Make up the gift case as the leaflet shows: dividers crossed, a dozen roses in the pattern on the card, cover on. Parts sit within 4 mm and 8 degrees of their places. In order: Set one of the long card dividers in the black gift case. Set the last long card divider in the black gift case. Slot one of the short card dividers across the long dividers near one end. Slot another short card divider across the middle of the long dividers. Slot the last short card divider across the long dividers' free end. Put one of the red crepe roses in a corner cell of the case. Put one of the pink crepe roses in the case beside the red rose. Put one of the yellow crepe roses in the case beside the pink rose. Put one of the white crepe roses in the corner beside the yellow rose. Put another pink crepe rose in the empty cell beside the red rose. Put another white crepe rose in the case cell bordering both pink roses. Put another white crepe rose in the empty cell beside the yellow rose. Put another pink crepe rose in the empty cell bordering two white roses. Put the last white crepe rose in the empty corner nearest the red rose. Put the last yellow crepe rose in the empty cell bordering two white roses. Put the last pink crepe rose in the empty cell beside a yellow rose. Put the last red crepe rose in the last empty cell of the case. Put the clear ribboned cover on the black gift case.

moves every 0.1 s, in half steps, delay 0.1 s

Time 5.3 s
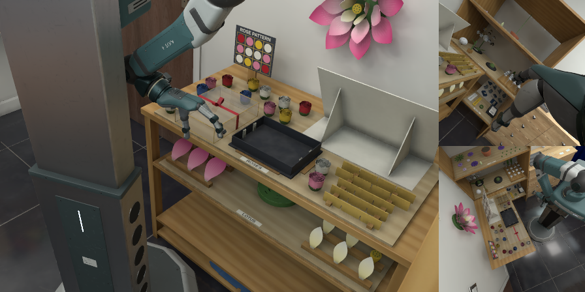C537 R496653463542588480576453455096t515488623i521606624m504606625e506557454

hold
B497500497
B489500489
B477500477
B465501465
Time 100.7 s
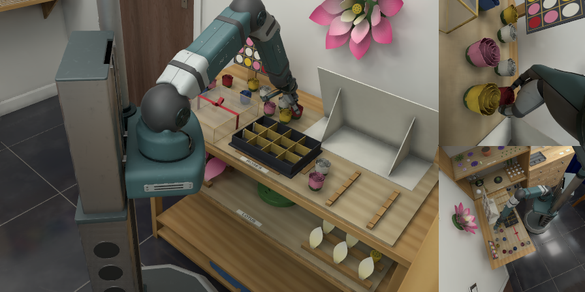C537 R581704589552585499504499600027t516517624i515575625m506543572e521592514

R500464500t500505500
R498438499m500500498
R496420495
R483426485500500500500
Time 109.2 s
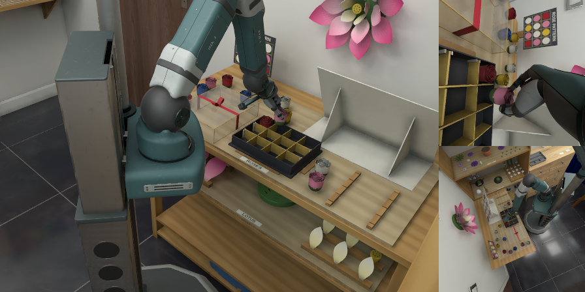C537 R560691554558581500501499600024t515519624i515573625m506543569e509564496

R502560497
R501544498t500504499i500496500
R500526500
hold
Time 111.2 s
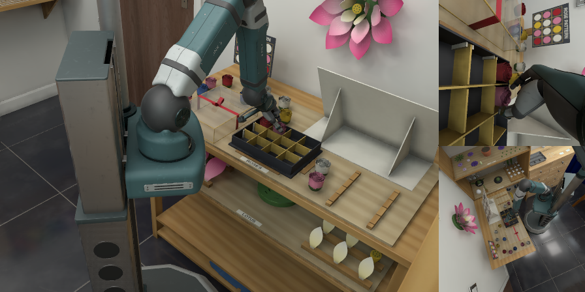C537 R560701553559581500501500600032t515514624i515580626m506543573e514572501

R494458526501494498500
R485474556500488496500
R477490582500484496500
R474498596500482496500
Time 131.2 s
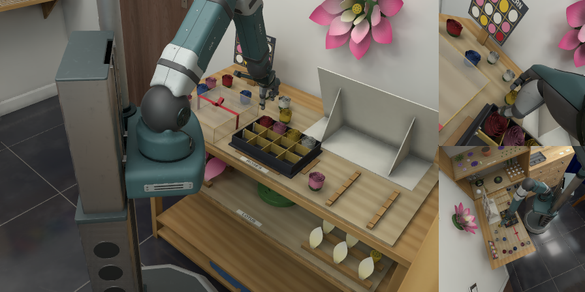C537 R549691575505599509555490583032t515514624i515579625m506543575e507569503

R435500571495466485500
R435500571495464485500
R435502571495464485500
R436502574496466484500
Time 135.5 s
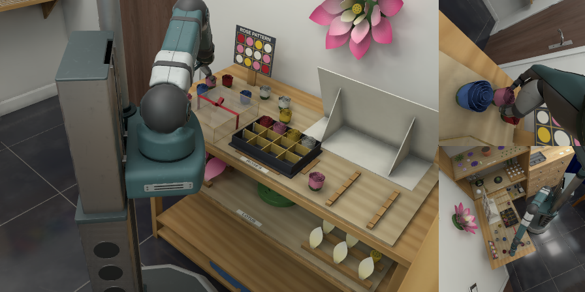C537 R496702637541589520458499591026t515518624i515576625m506543570e483599532

R509414484500502500500
R517434468
R530460441500506500500
R542482416499510502500
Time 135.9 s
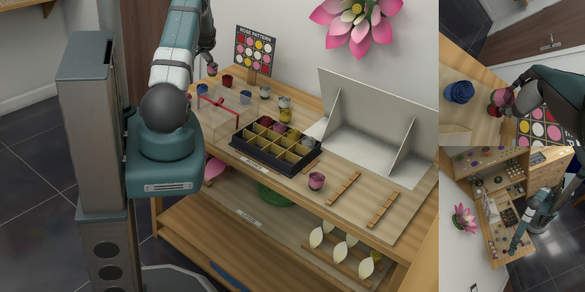C537 R498685634541589520459499591026t515519624i515575625m506543569e483587526

R551494402497510501500
R553498401498510499500
R553498401500512500500
R553498401500514500500
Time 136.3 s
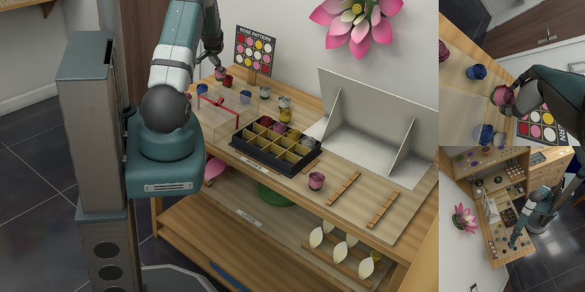C537 R507682615542589517465499594025t515519624i515575625m506543569e487574516

R553500401497514501500
R553500401497514501500
R554500400498514499500
R556498401498516499500
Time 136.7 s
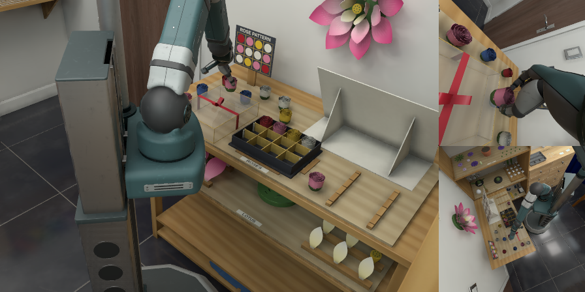C537 R517682594543589513474499597025t515519624i515575625m506543569e490566507

R556498401498516499500t501503500i500496499m500501499
R555498402500518500500
R554500400500520500500
R553500401498520499500
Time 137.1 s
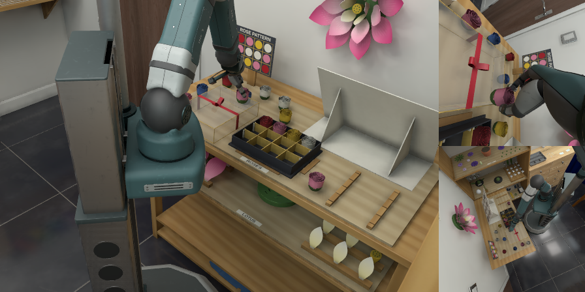C537 R528682574545589508486499599025t516519624i515574625m506544568e494559497

R552508408497518501500
R548518419498518499500
R531542447500512500500
R517564475
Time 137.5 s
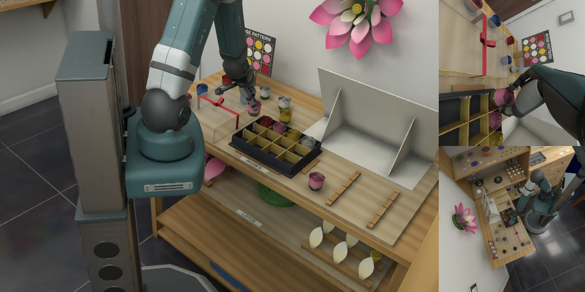C537 R537683555545589501499499600025t516519624i515573625m506544568e497557491

R509574493498502499500
R504572498
R501556498
R499538497
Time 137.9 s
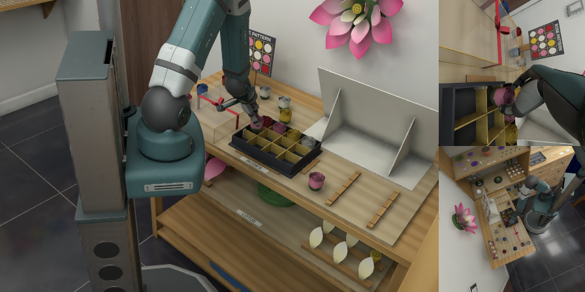C537 R540696552545589500502499600025t516519624i515573625m506544568e504565500

R500518500
hold
hold
hold
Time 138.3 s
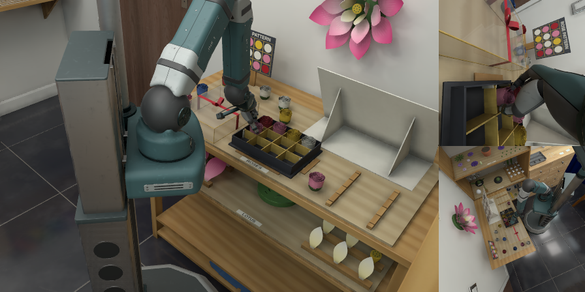C537 R540702551546589500502499600025t516519624i515573625m506544568e507569503

hold
Rt500502500i500499500
Rt500499500i500501500
Rt500498500i500502500
Rt500495500i500504500
Rt500496500
Rm500500501
Ri500502500m500499503
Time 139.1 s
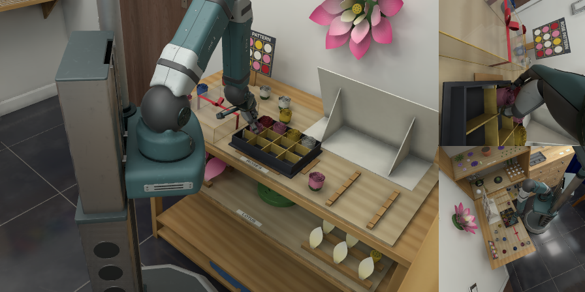C537 R540702551546589500502499600029t516516624i515576625m506544568e507569503

Rm500499505
R500486500
R500462500m500500503
R500448504t499499500
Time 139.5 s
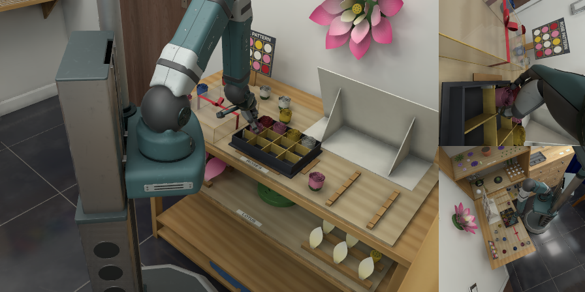C537 R540701552546589500502499600031t516515624i515579625m506543573e506568503

R502448513500498500500
R507462539499494497500
R513478573500490496500
R518492599500488496500
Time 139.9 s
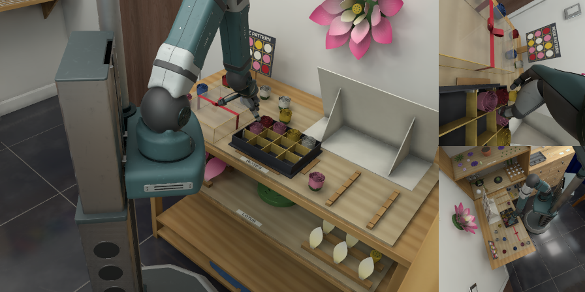C537 R540692555546589501500499600032t515514624i515579625m506543574e502562497

R517500612501486494500
R518502615501486494500
R518502615502486492500
R518502615502488492500
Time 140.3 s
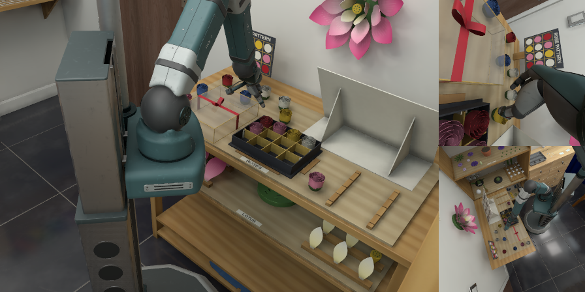C537 R545691580550586506489500599032t515514624i515579625m506543574e503569505

R515504616502488492500
R515504616502488492500
R517502617502490492500
R517506612502490492500
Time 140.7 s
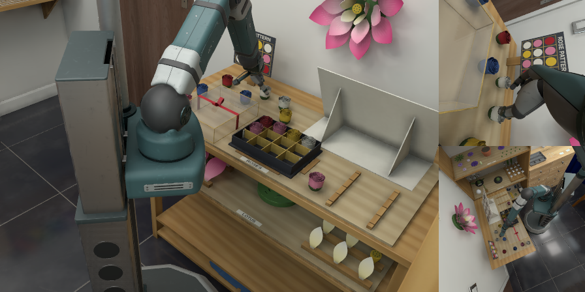C537 R550691604554584511481500598032t515514624i515579625m506543574e504580515

R514510606502490492500
R511518581
R506524545502496497500
R501522519
